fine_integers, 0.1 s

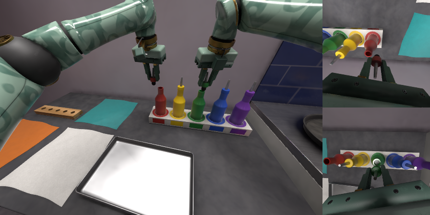R 652 -71 1077, 25 7 -97, 26 -97 0, 27. L 661 139 1081, 26 -5 -96, 20 98 0, 27. Base. Camera 226 17 1234, 81 16 -57, 20 -98 0
65244,-7105,107722,-30546,-4059,-3992,2706,66121,13895,108128,2890,28615,-383,2697,0,0,0

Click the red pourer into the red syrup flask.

65880,-7051,107582,-30549,-4049,-4005,5,66194,12908,107946,2892,28611,-385,4,1,5,0
